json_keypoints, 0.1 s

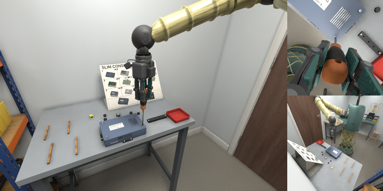R 658 -293 217, -1 0 -100, 1 -100 0, 31. Base. Camera 329 110 472, 57 -70 -44, -77 -63 1
{"arm": {"points": [658.5, -292.5, 337.4, 657.5, -267.4, 217.3, 657.9, -318.2, 217.4]}, "base": [0.0, 0.0, 0.000]}

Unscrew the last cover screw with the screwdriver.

{"arm": {"points": [658.7, -295.0, 334.0, 648.5, -277.1, 214.0, 667.7, -314.0, 214.0]}}
